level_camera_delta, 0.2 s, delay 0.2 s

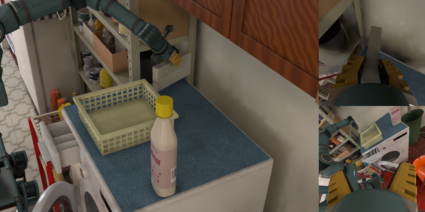R -652 598 892, 73 50 47, 31 38 -87, 87. L 53 807 1487, 44 77 47, 72 0 -69, 29. Camera 941, 0 57 82, 100 0 0

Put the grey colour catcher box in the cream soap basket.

R500500500 L490438480500533500497
